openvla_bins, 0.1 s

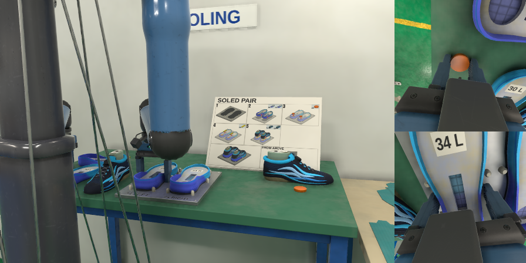R -142 150 1096, 2 99 17, 96 3 -29, 85. L -514 137 1291, 2 99 17, 96 3 -29, 37. Base. Camera 1205, -2 -99 -17

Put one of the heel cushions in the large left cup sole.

128 123 127 128 128 128 231 130 124 126 128 128 128 96 128 128 128
